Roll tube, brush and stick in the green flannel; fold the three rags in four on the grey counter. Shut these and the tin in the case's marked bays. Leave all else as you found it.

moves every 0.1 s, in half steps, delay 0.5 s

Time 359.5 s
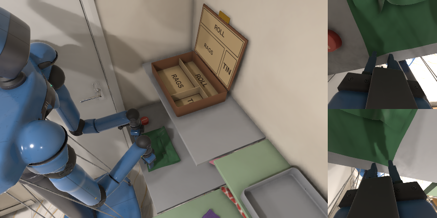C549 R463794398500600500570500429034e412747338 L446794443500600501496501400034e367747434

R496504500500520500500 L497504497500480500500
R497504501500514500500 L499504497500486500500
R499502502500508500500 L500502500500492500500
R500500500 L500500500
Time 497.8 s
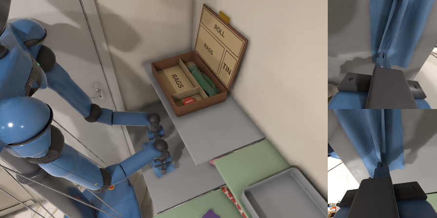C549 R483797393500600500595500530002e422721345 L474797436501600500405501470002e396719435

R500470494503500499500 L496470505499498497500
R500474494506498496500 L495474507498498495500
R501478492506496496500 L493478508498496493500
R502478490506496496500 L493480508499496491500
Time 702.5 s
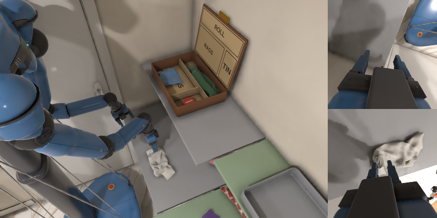C549 R472787420517597482535477409029e427696368 L431772460524597510413526457071e344701424

R525486430508500507500
R523494436508502507500
R521502440506502507500
R520508443505500508500
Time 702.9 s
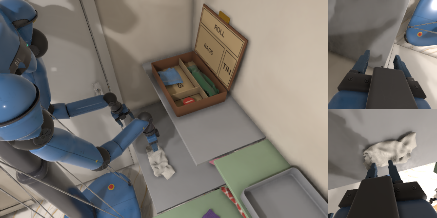C549 R473777415512599489536485408034e423700358 L431772460524597510413526457071e344701424

R522512449506500507500
R518514453504500506500
R514512465502500505500
R509510476501500503500
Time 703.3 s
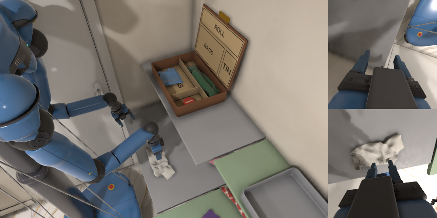C549 R478775400506600496536494407034e420703347 L431772460524597510413526457071e344701424

R504504489
hold
hold
R500500500
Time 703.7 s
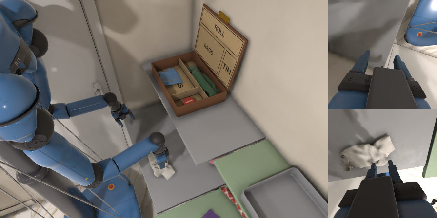C549 R482777389501600500536499407034e419704342 L431772460524597510413526457071e344701424

hold
R503502499500492500500
R505504498500482500500
R506506496500474500500
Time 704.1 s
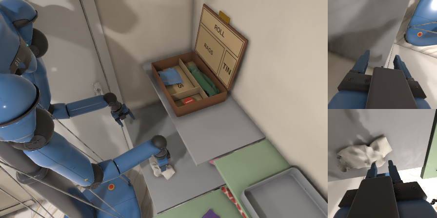C549 R483778387500600500536500407034e419704341 L431772460524597510413526457071e344701424

R506506496500468500497
R506508496500464500500
R507508494500464500500
R507508494500464500500
R507508494500464500500
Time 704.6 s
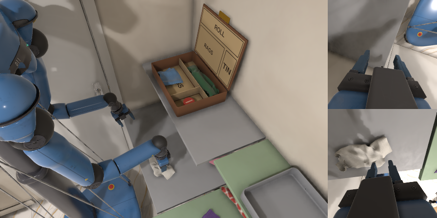C549 R484779386500600500542500409034e419704342 L431772460524597510413526457071e344701424

R506508496500464500500
R506508496500464500500
R507510494500464500500
R507510494500466500500
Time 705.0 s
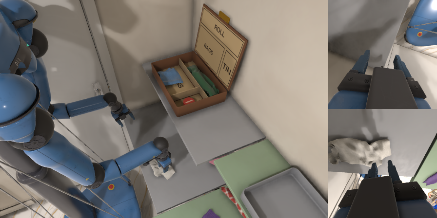C549 R485781385500600500564500423031e420704342 L431772460524597510413526457071e344701424

R506508496500466500500
R507508498501464498500
R506510496501464498500
R504510495500464500497
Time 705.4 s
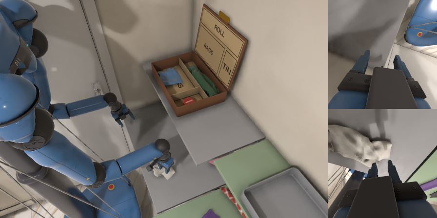C549 R486783384500600500583500444031e421703342 L431772460524597510413526457071e344701424

R506510496500464500500
R506510496500466500500
R506510496500466500500
R508510497500464500500
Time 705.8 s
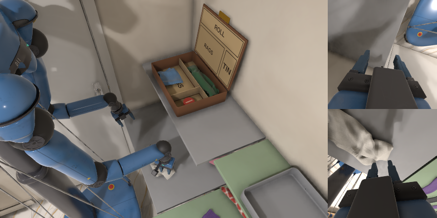C549 R488785383500600500595500469031e423703343 L431772460524597510413526457071e344701424

R506510496500464500500
R503510497500464500500
R503512497500464500500
R506512496500466500500
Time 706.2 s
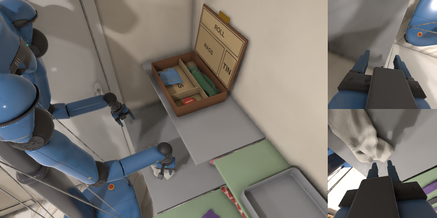C549 R489787382500600500600500495028e424703343 L431772460524597510413526457071e344701424

R505510498500468500500
R505508498501472498500
R503506497501480498500
R501504498500486500500
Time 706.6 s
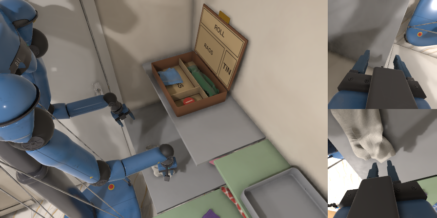C549 R490789382500600500597500523028e426702344 L431772460524597510413526457071e344701424

hold
hold
R500500500
hold
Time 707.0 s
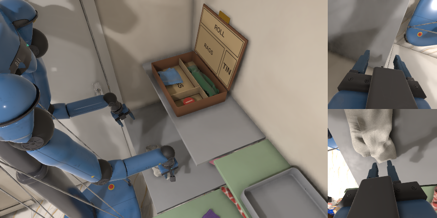C549 R492792381500600501589500546028e427702345 L431772460524597510413526457071e344701424

R500502500
R500508500498498499500
R500514500
R500518500500496500500
R502520501
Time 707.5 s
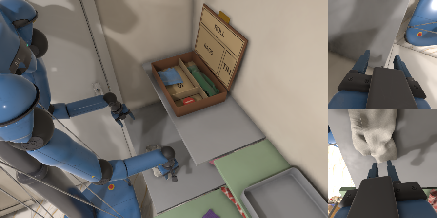C549 R492793381500600501586500552028e428702345 L431772460524597510413526457071e344701424

R502520501500498500500
R502516501500496500500
R500510500
hold
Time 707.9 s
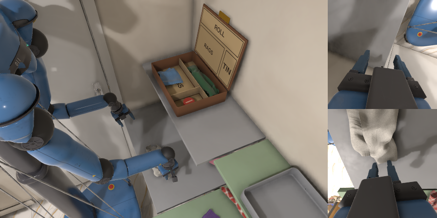C549 R492795381500600500585500553028e429702345 L431772460524597510413526457071e344701424

hold
hold
R500502500
R500506500
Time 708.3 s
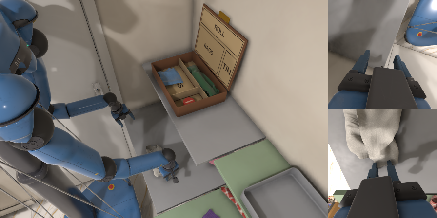C549 R492799381500600500583500555028e431701347 L431772460524597510413526457071e344701424

R500508500
hold
hold
R501508498497500501494
R501506498
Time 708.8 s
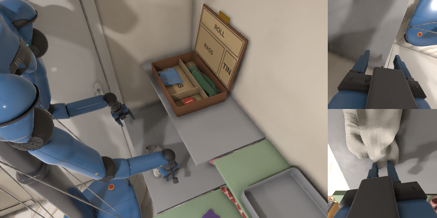C549 R492799381500600500584500555028e432701347 L431772460524597510413526457071e344701424

R502506501500500500490
R504506501
R504506501497502501490
R504506501
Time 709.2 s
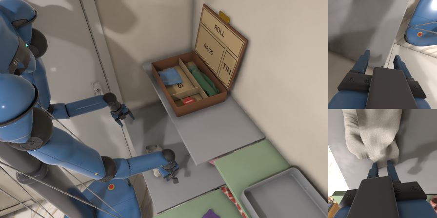C549 R492799381500600500584499555028e432701347 L430772460524597510414526457071e344701424

R504506501499500502493
R506506502500500500493
R506506502498500499495
hold
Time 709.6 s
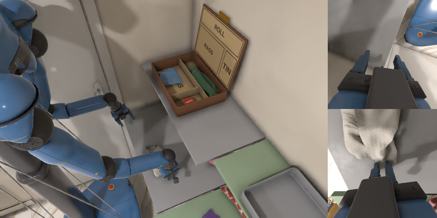C549 R493799382501600501583499555018e432700347 L430772460524597510414526457071e344701424

R502506501
R500506500499500502500
hold
hold
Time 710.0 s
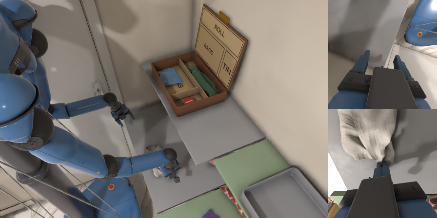C549 R494799382500600500584500555004e434700348 L430772460524597510414526457071e344701424

R498498499 L507498492492502499497
R496490500501502498500 L515498484484504498492
R495478502501504496500 L522496476477506498500
R492466505501504496500 L525494469473506498491
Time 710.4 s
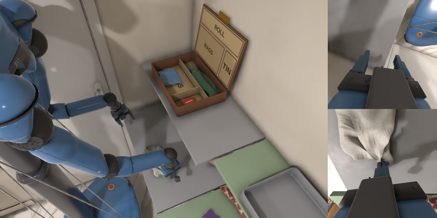C549 R495799383500600500584500555001e435699349 L430772460524597510414526457071e344701424

R487458506501504496500 L521494467471508497500
R485454505501504496500 L521494469471508497500
R483446506502504494500 L520494471472506495500
R480440507502504494500 L519494473472504494495
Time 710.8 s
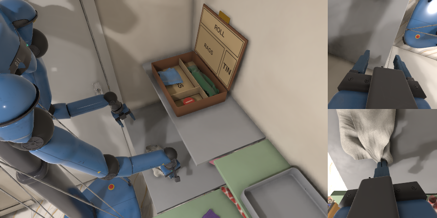C549 R494798383501600500584499554001e434700348 L432772458525597503413524457069e346701424

R477434510503506493500 L516494474472504494500
R474430511503506493500 L515494473472506495500
R472426511505506493500 L515494473472506494500
R472424513505504493500 L514494475474504494496
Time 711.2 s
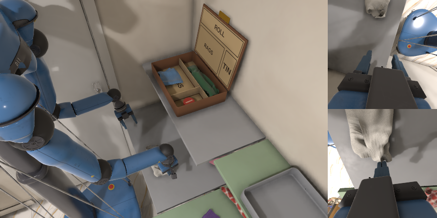C549 R492790384504600501586496551001e426702344 L437771452526595482411516457060e352703425

R470424510503504493500 L512494475474504494500
R471424508502506494500 L515494473472504494500
R476426508505506493500 L515494473474504494500
R479428505505504493500 L516494474476504495500
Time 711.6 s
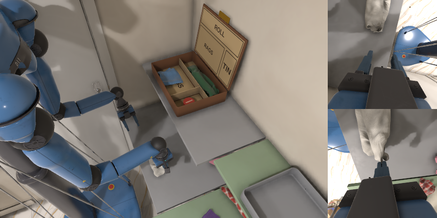C549 R487775386510599503587490548001e416704339 L441770446529588461410511458055e357704427

R479428505503504493500 L515496472479504494500
R479428505503504493500 L515496472479504494497
R478428502505504493500 L515494472479504494500
R480428503505504491500 L515494472479504494496
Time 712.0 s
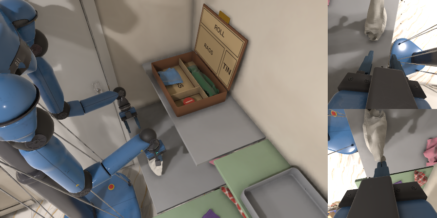C549 R481758388515599506588484544001e409705335 L444768440531576443409506459051e362704429

R480426503505506491500 L515494472479502494500
R480428501503506493500 L515496473479502494500
R485436501503504493500 L514496475481502495500
R487444501504502495500 L513496477482502495500
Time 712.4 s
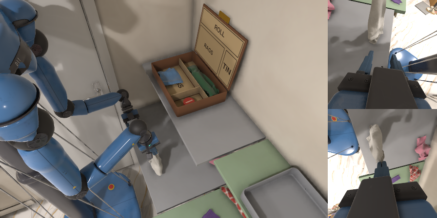C549 R476742389522597508588477541001e406705332 L448767434532564430408503461051e366705432

R489456500503502497500 L510496485488502498500
R494470500501502496500 L506496490493502497500
R496486500
L501500498498500499500
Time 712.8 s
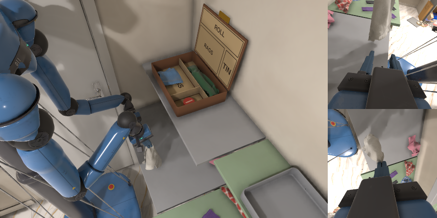C549 R471726389528595510588470536001e405705331 L451766428533550420407502463047e370705435

hold
hold
hold
hold
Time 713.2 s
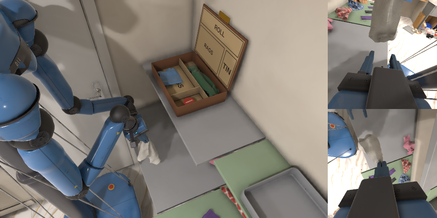C549 R469716389532594512588466534001e406705332 L453766424533541415407500464047e373705437

hold
hold
hold
hold
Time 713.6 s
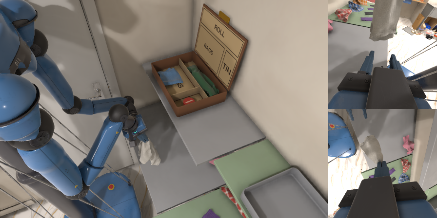C549 R469715390532594512588466534001e407705332 L453766423533540414407500464047e373705437

hold
hold
hold
hold
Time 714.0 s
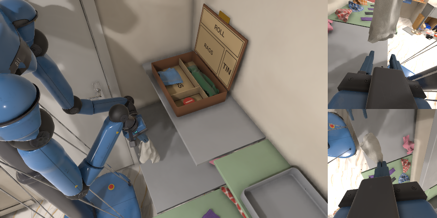C549 R469715390532594512588466534001e407705332 L453766423533540415407500464047e373705437

hold
hold
hold
hold
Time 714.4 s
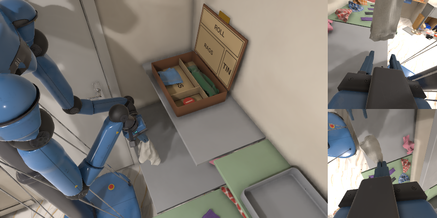C549 R469715389532594512588466534001e407705332 L453766423533540415407500464047e373705437

hold
hold
hold
hold
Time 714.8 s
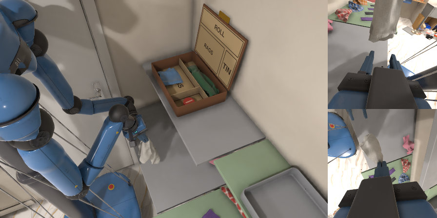C549 R469715389532594512588466534001e407705332 L453766423533540415407500464047e373705437

hold
hold
hold
hold
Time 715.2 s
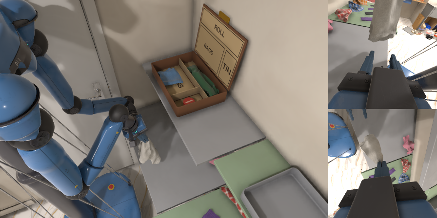C549 R469715389532594512588466534001e407705332 L453766423533540415407500464047e373705437

hold
hold
hold
hold
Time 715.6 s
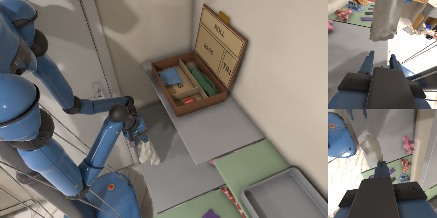C549 R469715389532594512588466534001e407705332 L453766423533540415407500464047e373705437

hold
hold
hold
hold
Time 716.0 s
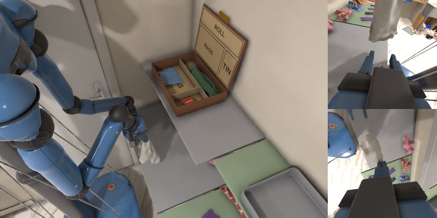C549 R469715389532594512588466534001e407705332 L453766423533540415407500464047e373705437

hold
hold
hold
hold
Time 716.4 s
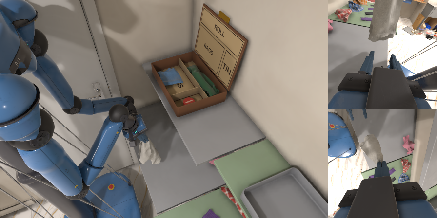C549 R469715389532594512588466534001e407705332 L453766423533540415407500464047e373705437

hold
R500498500500502500500
R500498500504508501500
R498500499506516502500
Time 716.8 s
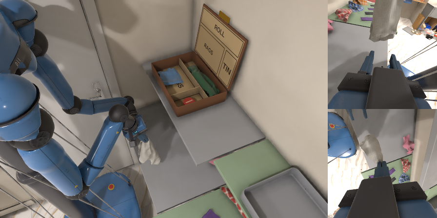C549 R469715389532594512588466534001e407705332 L453766423533540415407500464047e373705437

R496500499507524503500
R494500498511532504500
R494500498511534504500
R494500498511534504500
R494500498511534504500
R496500499511534504500
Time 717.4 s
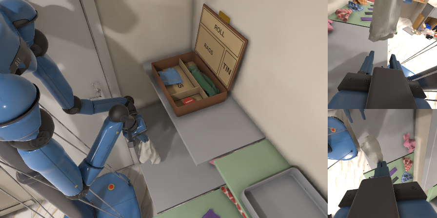C549 R469715389532594512591466525001e407705332 L453766423533540415407500464047e373705437

R496500499512532502500
R494500500514532503500
R494500500513534505500
R494500498511534504500
